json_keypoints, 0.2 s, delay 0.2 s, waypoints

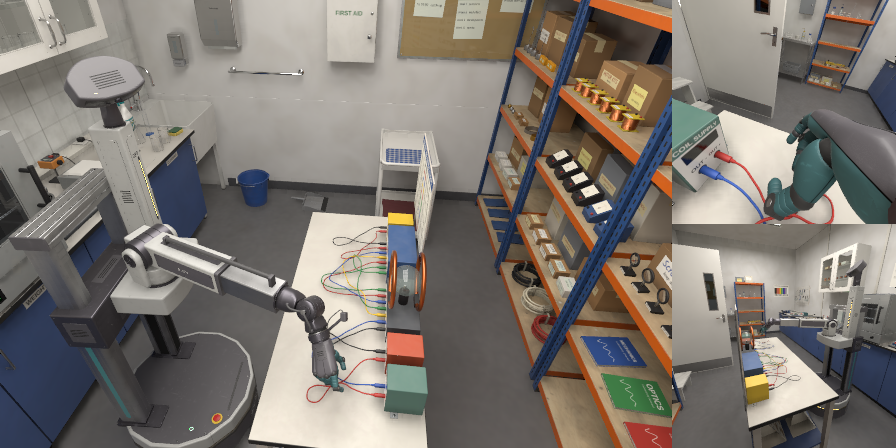R 759 -382 108, 48 -2 -88, -4 -100 0, 32, tips 15 12 111, 15 83 112, 6 36 87, -9 31 79, -18 32 70. Base. Camera 772 -1040 1152, -5 81 -59, 100 6 1
{"arm": {"points": [701.9, -380.0, 213.0, 760.1, -356.3, 107.5, 758.1, -408.4, 107.6], "thumb": [14.9, 12.4, 110.7], "index": [15.1, 83.2, 111.7], "middle": [6.3, 35.9, 87.0], "ring": [-8.8, 31.2, 78.6], "little": [-17.9, 32.1, 70.0]}, "base": [0.0, 0.0, 0.000]}

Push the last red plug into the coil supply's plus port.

{"arm": {"points": [667.3, -378.2, 231.8, 725.3, -352.0, 126.4, 723.2, -407.5, 126.1], "thumb": [14.5, 10.5, 112.2], "index": [15.0, 84.4, 113.7], "ring": [-8.8, 31.2, 77.1], "little": [-17.6, 32.5, 70.3]}, "base": [0.0, -0.6, 0.000]}
